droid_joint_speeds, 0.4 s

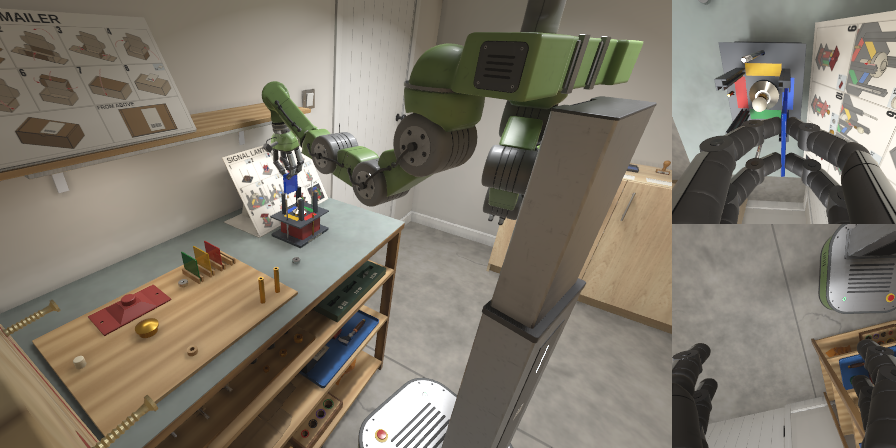R joints 73 -55 88 80 119 149 -44, 164 -463 89, 0 0 -100, 0 100 0, 126, tips 18 -74 147, 18 74 147, -18 74 147, -18 -74 147. L joints -3 47 38 30 129 150 -40, 670 129 223, 1 -16 -99, 97 24 -3, 0, tips 19 7 146, 18 -7 147, -18 -7 146, -18 7 146. Torso joints 747. Base. Camera -272 745 635, 66 -58 -48, -65 -76 3

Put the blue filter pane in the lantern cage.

[0.00, 0.00, 0.00, 0.00, 0.00, 0.00, 0.00, 0.00, 0.000, 0.000, 0.000, 0.000, 0.000, 0.000, 0.000, 0.000, 0.000, 0.000, 0.000, 0.000, 0.00, -0.08, -0.18, 0.17, 0.15, -0.19, 0.14, 1.00, 0.000, 0.000, 0.000, 0.000, 0.000, 0.000, 0.000, 0.000, 0.000, 0.000, 0.000, 0.000, 0.000, 0.000, 0.000, 0.000]
